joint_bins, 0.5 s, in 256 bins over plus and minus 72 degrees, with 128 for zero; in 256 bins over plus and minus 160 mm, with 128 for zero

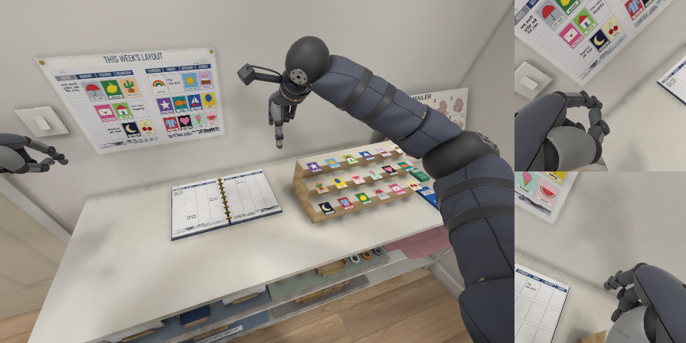R joints 88 35 -65 99 -120 94 -122, 596 -134 319, -1 4 -100, 100 -3 -1, 72, tips 15 -12 123, 15 105 124, 6 43 75, -10 40 66, -21 39 60. L joints 48 63 -9 116 67 -103 28, 482 375 321, 0 0 -100, -100 0 0, 0, tips 33 -78 95, 29 -110 121, 6 -41 64, -10 -37 59, -22 -38 54. Torso joints 667. Base. Head -9 42. Camera 133 -13 605, 73 -11 -67, -15 -99 0

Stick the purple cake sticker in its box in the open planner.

123 131 131 125 134 121 153 190 128 128 128 128 128 128 128 128 128 128 128 128 128 128 128 128 128 128 128 128 128 128 0 128 128 128 128 128 128 128 128 128 128 128 128 128 128 128 128 128 128 128 128 128
